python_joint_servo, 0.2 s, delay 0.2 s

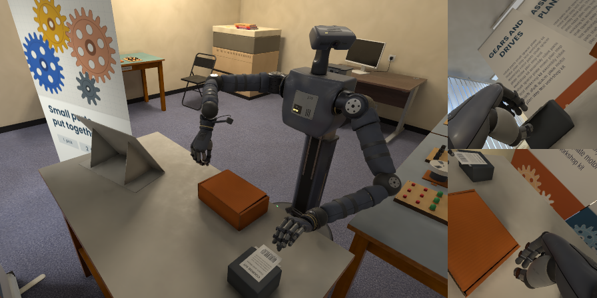R joints 90 36 -95 89 78 -58 35, 610 -109 951, -16 2 -99, 91 39 -14, 5, tips 15 37 125, 21 57 125, 4 57 125, -13 58 122, -28 60 109. L joints 17 45 -39 86 -89 -37 127, 654 341 881, 91 13 -40, -42 11 -90, 24, tips 15 -27 124, 21 -66 125, 4 -66 126, -13 -67 122, -27 -69 109. Torso joints 687. Base. Camera 1182 673 1559, -57 -66 -49, -77 63 3
right.servo_j([1.570, 0.625, -1.659, 1.548, 1.358, -1.013, 0.619])
right.gripper.move(0.005)
right.move_thumb(0.015, 0.037, 0.125)
right.move_index(0.021, 0.057, 0.125)
right.move_middle(0.004, 0.057, 0.125)
right.move_ring(-0.013, 0.058, 0.122)
right.move_little(-0.028, 0.060, 0.109)
left.servo_j([0.293, 0.780, -0.677, 1.492, -1.552, -0.649, 2.214])
left.gripper.move(0.024)
left.move_thumb(0.015, -0.027, 0.124)
left.move_index(0.021, -0.066, 0.125)
left.move_middle(0.004, -0.066, 0.126)
left.move_ring(-0.013, -0.067, 0.122)
left.move_little(-0.027, -0.069, 0.109)
torso.move(0.687)
base.move(0.000, 0.000, 0.000)

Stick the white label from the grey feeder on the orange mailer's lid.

right.servo_j([1.569, 0.624, -1.659, 1.545, 1.359, -1.013, 0.617])
right.move_index(0.021, 0.056, 0.126)
right.move_ring(-0.013, 0.057, 0.122)
left.servo_j([0.325, 0.763, -0.684, 1.453, -1.564, -0.634, 2.229])
left.gripper.move(0.015)
left.move_thumb(0.015, -0.032, 0.124)
left.move_index(0.021, -0.061, 0.125)
left.move_middle(0.004, -0.060, 0.126)
left.move_ring(-0.013, -0.061, 0.122)
left.move_little(-0.027, -0.064, 0.109)
base.move(0.000, 0.000, -0.001)
